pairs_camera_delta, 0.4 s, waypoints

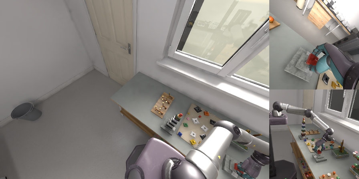R 748 564 635, 0 59 81, -60 65 -47, 37, tips 15 20 124, 24 72 125, 6 72 125, -10 43 56, -22 42 51. Base. Camera 935, 0 -60 -80

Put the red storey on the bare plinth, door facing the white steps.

position x=+12 y=+17 z=+21 rotation rx=+0.0 ry=+0.2 rz=+0.4 grip=-14 thumb thumb_x=+1 thumb_y=+18 thumb_z=-4 index index_x=-1 index_y=-8 index_z=-2 middle middle_x=-1 middle_y=-9 middle_z=-2 ring ring_x=+0 ring_y=+0 ring_z=+0 little little_x=+1 little_y=+0 little_z=+0 | base forward=+0 left=+0 turn_left=+0.0
